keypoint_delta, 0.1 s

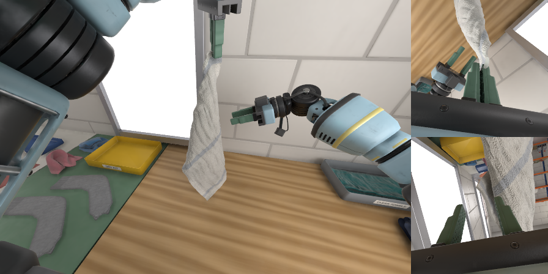R 105 217 443, -90 37 23, -24 0 -97, 45. L 27 14 394, 4 97 26, -35 -23 91, 2. Base. Head 12 34. Camera 1398, 0 56 83, 100 0 0

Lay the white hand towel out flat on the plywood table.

R484507509 L500500500501501496498499505 B500500500
